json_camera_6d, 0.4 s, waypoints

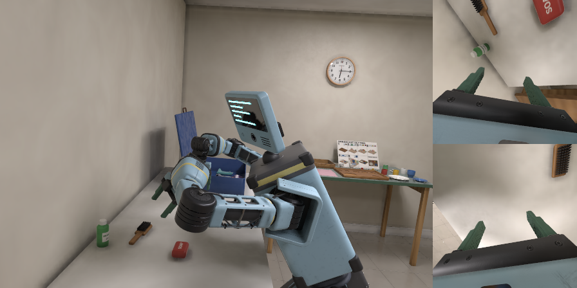R -90 206 1494, -7 99 16, -99 -8 11, 90. L -215 235 1167, -61 76 21, 49 58 -66, 85. Base. Camera 662, 6 -99 -16
{"right": {"position": [-0.090, 0.206, 1.494], "rotation": [-0.123, 0.147, -0.981, -0.990, -0.084, 0.111], "gripper": 0.090}, "left": {"position": [-0.215, 0.235, 1.167], "rotation": [0.623, 0.296, 0.724, 0.488, 0.576, -0.656], "gripper": 0.085}, "base": [0.000, 0.000, 0.000]}

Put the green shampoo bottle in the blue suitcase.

{"right": {"position": [-0.090, 0.206, 1.493], "rotation": [-0.123, 0.147, -0.981, -0.990, -0.084, 0.111], "gripper": 0.090}, "left": {"position": [-0.236, 0.247, 1.220], "rotation": [0.689, 0.583, 0.430, 0.174, 0.443, -0.880], "gripper": 0.085}, "base": [0.000, 0.000, 0.000]}
